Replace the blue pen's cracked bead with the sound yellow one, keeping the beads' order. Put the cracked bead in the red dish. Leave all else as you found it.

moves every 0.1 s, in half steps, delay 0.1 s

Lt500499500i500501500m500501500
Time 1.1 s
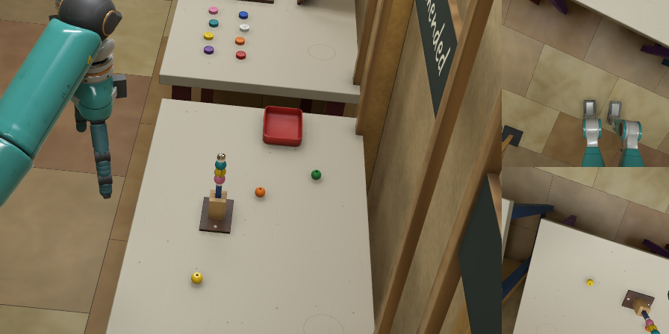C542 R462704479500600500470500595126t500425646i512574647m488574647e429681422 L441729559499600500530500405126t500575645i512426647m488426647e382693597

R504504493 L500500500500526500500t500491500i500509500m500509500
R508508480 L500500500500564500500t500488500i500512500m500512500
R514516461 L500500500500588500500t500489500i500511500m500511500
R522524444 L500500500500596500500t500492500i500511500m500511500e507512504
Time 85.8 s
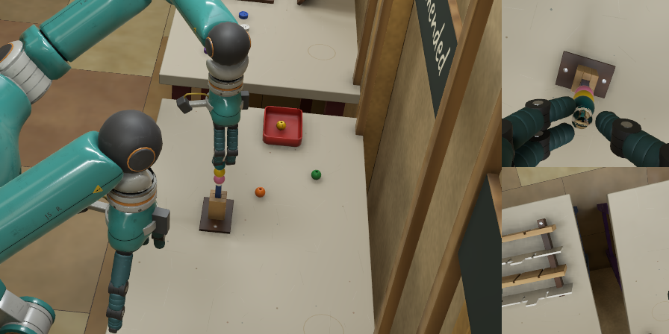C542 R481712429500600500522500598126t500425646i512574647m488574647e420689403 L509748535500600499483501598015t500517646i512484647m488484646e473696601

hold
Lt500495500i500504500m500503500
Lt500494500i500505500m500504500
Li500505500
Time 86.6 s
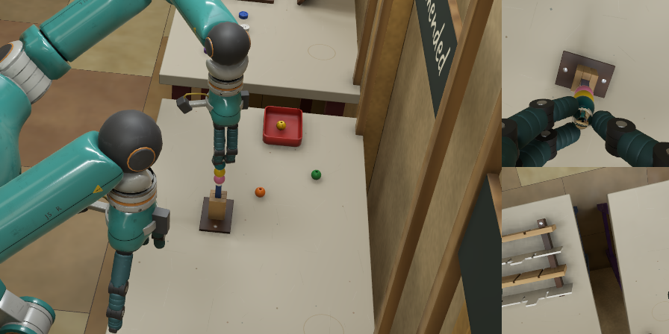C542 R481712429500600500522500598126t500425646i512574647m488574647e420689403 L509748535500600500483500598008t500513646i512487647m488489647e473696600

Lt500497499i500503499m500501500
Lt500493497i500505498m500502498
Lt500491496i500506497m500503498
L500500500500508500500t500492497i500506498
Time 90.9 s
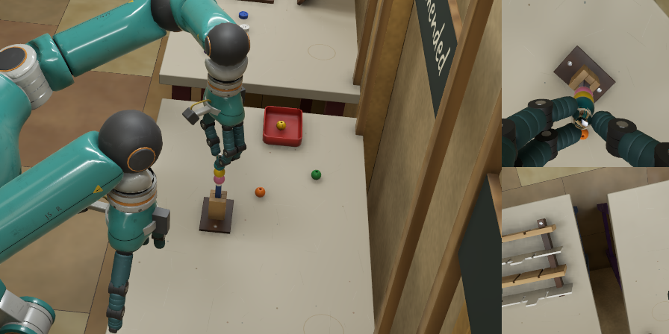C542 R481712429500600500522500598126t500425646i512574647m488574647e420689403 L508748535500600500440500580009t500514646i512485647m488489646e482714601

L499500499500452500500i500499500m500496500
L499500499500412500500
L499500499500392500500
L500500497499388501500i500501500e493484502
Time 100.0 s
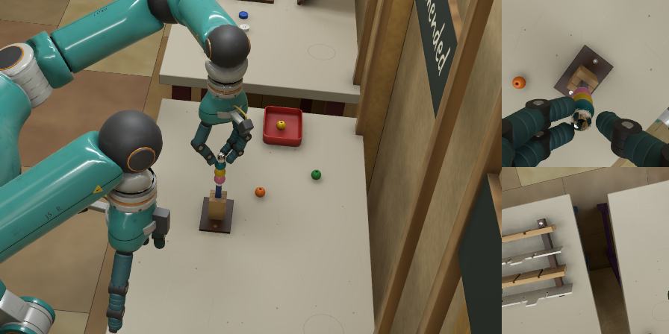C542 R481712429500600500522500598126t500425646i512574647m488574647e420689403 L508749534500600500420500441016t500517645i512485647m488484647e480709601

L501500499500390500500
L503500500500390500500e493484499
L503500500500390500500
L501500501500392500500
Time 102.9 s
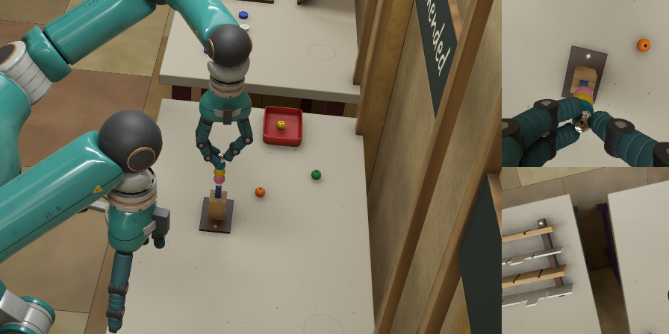C542 R481712429500600500522500598126t500425646i512574647m488574647e419689403 L509749535500600500600500502005t500512645i512490646m488489647e476699601

L500500497501610499500t500489495i500507497m500509496e506510500
L499500499501610499500t500488495i500508497m500510496
L497498497500610500500
L499498499500612500500e506512500
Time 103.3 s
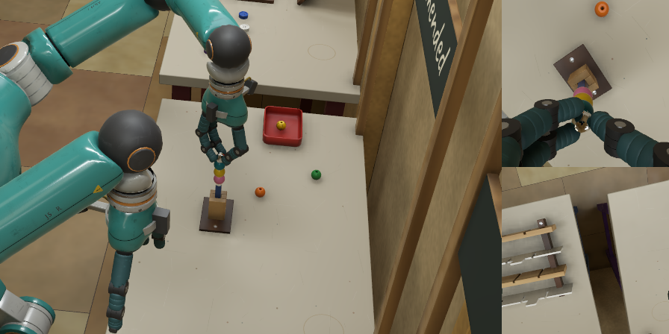C542 R481712429500600500522500598126t500425646i512574647m488574647e419689403 L509749534500600500569500428005t500511645i512491646m488489647e477702600

L499500499501612499500
L497500500501612499500
L497500500500610500500e506510500
L497500500500610500500
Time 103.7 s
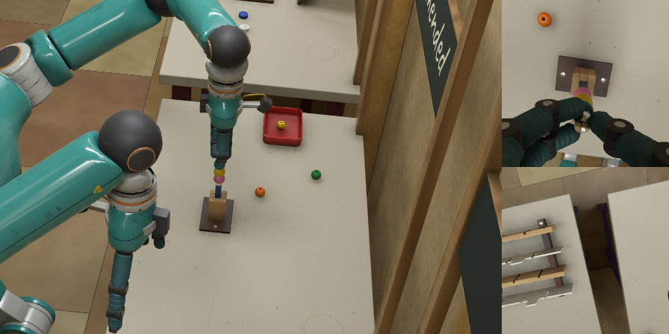C542 R481712429500600500522500598126t500425646i512574647m488574647e420689403 L509749534500600500494500400004t500511645i512491646m488489647e479706600

L497500500500610500500
L499498501500610500500
L499500501500610500500e504510501
L499500501501610499500t500491496i500506498m500509497
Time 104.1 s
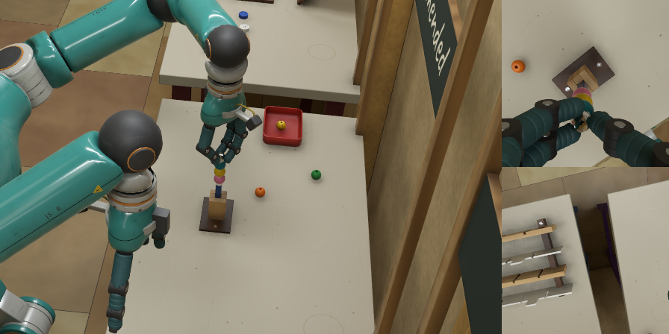C542 R481712429500600500522500598126t500425646i512574647m488574647e420689403 L508749534500600500423500436004t500511645i512491646m488490646e480709601

L499500501501612499500t500493497i500505498m500506497
L500500503500608500500m500506498e504512501
L500500500500496500500
Li500508497m500504498
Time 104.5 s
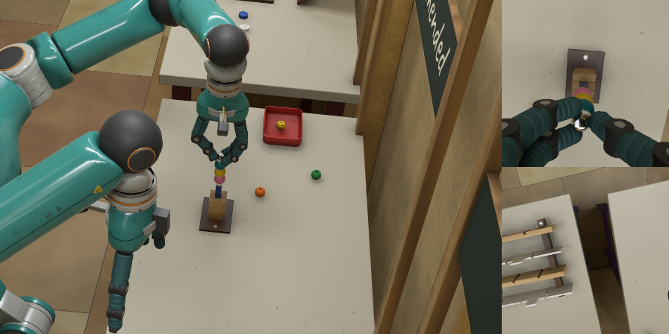C542 R481712429500600500522500598126t500425646i512574647m488574647e420689403 L508749535500600500400500503004t500511645i512490647m488491646e481711601

hold
hold
hold
Li500506498
Lt500497499i500503499m500502499
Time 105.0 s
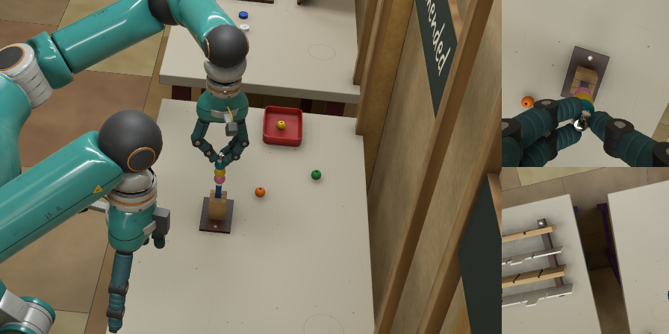C542 R481712429500600500522500598126t500425646i512574647m488574647e420689403 L508749535500600500402500481004t500511645i512490646m488490646e481710601

L500500500500502500500t500501500i500499500m500499500
Lt500502500i500498500m500498500
Lt500503500i500497500m500497500
L500496500t500504500i500496500m500496500
L500478500t500509500i500489500m500490500
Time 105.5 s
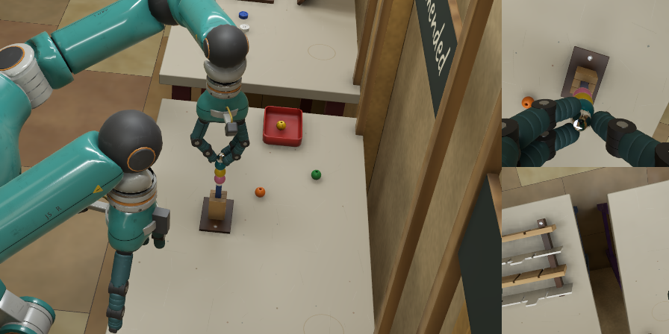C542 R481712429500600500522500598126t500425646i512574647m488574647e420689403 L508749535500600500402500482008t500513645i512488647m488488646e481710601

L497456500t500517500i500479499m500480499
L483440506t500523500i500469498m500470498e489472498
L464434513t500527500i500472500m500472500e475456509
L440440523t500520500i500482500e468460525
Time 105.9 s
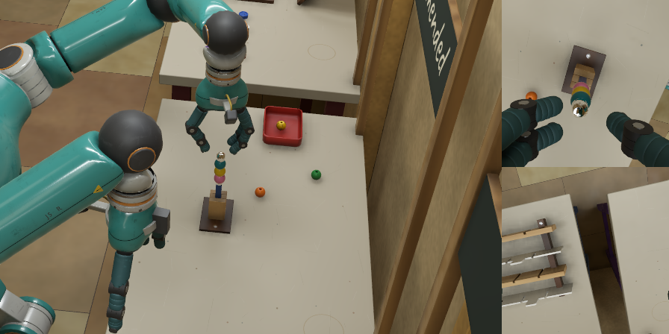C542 R481712429500600500522500598126t500425646i512574647m488574647e420689403 L507741535500600500402500482042t500529646i512470646m488470646e480707600

L423452529m500492501e469474534
L432468526i500498500e474484531
L450480519
L475490509
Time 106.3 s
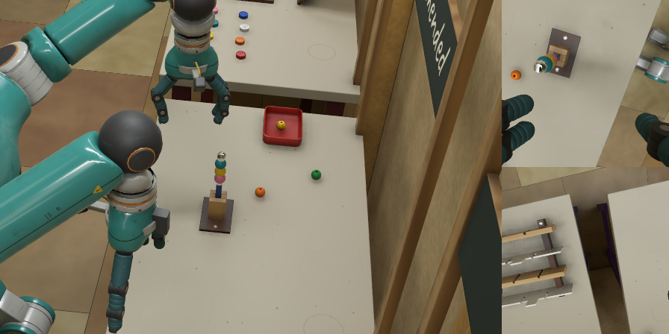C542 R481712429500600500522500598126t500425646i512574647m488574647e420689403 L493730540501600500402501482079t500548646i512452646m488452647e473700606

L492498503
hold
hold
hold
hold
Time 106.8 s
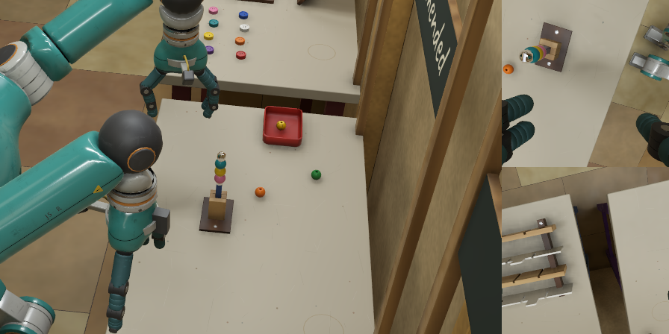C542 R481712429500600500522500598126t500425646i512574647m488574647e419689403 L489729542501600500402501482079t500549646i512452646m488452647e472700607

hold
L500500500500498500500
hold
hold
hold
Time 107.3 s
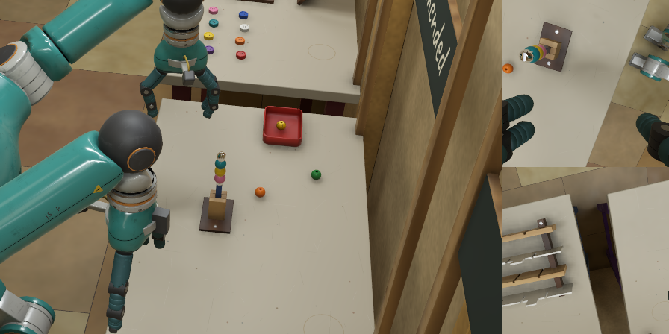C542 R481712429500600500522500598126t500425646i512574647m488574647e419689403 L489729542501600500402501481079t500549646i512452646m488452647e472700607

hold
hold
hold
hold
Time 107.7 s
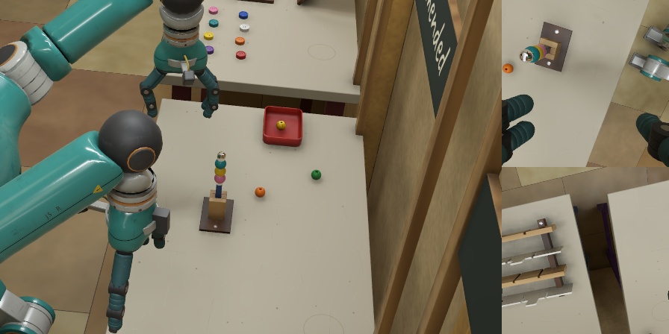C542 R481712429500600500522500598126t500425646i512574647m488574647e419689403 L489729542501600500402501481079t500549646i512452646m488452647e472700607

hold
hold
hold
hold
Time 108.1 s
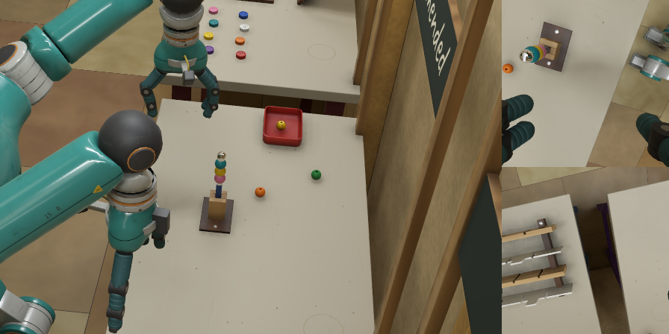C542 R481712429500600500522500598126t500425646i512574647m488574647e419689403 L489729542501600500402501481079t500549646i512452646m488452647e472700607

done
